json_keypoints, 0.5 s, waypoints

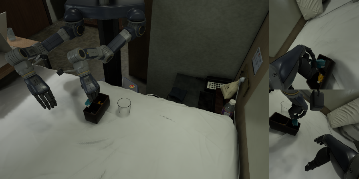R 648 -254 825, 0 0 -100, 67 74 0, 96, tips 15 -10 124, 21 103 125, 4 104 125, -13 103 122, -28 102 103. L 623 -51 788, -2 3 -100, -85 -52 0, 0, tips 17 -35 106, 21 -52 108, 7 -45 63, -10 -43 56, -22 -42 51. Base. Camera 1294 149 1481, -73 3 -68, 3 100 1
{"right": {"points": [648.8, -254.3, 944.6, 609.3, -296.8, 824.6, 687.6, -211.2, 824.5], "thumb": [14.9, -9.6, 123.8], "index": [20.8, 102.8, 125.2], "middle": [3.7, 103.6, 125.2], "ring": [-12.8, 103.4, 121.7], "little": [-28.3, 102.4, 103.3]}, "left": {"points": [625.5, -54.2, 908.1, 614.8, -55.8, 788.1, 631.8, -45.3, 788.1], "thumb": [17.4, -35.3, 106.5], "index": [20.7, -52.4, 108.2], "middle": [6.5, -45.1, 63.2], "ring": [-9.7, -43.0, 56.3], "little": [-22.2, -42.1, 51.0]}, "base": [0.0, 0.0, 0.000]}

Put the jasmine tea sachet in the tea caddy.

{"right": {"points": [648.3, -253.3, 944.2, 609.0, -296.4, 824.4, 687.0, -210.5, 824.1], "thumb": [14.8, -10.2, 123.9], "index": [20.9, 102.9, 125.5], "middle": [3.8, 103.4, 126.0], "ring": [-12.7, 103.6, 121.6], "little": [-28.5, 102.6, 103.5]}, "left": {"points": [627.6, -57.1, 908.0, 617.4, -59.1, 788.1, 634.4, -48.7, 788.1], "thumb": [17.4, -39.3, 104.5], "index": [19.7, -48.4, 106.2], "middle": [6.5, -44.0, 65.8], "ring": [-9.7, -42.0, 57.8], "little": [-21.2, -41.1, 52.5]}, "base": [0.0, -0.1, -0.001]}
